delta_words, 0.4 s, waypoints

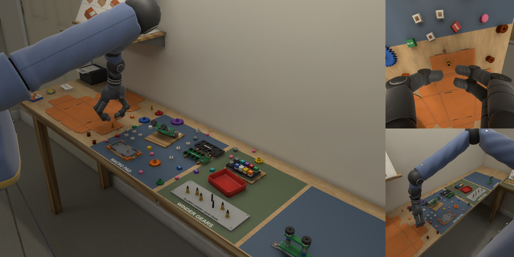R -361 852 1622, -17 98 5, -84 -12 -53, 22, tips 0 -25 159, 15 20 160, -15 19 160. Base. Camera 1699, 1 49 87, 100 -1 0

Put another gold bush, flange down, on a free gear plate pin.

R right 2 down 17 away 1 tipnear 3 cw 1 tipright 10 close 5t500503499i500499499m500499500 B500499500
